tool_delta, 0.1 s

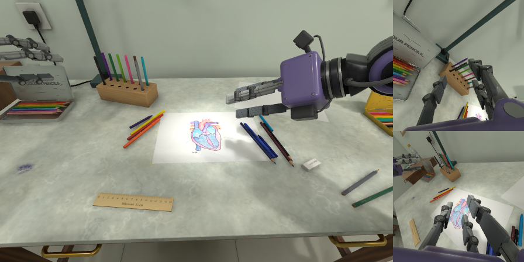R 100 221 355, -70 52 48, 71 53 46, 30. L -396 178 458, 40 35 84, 48 -87 13, 60. Camera 348, 0 67 75, 100 0 0

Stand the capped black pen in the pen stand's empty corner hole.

done
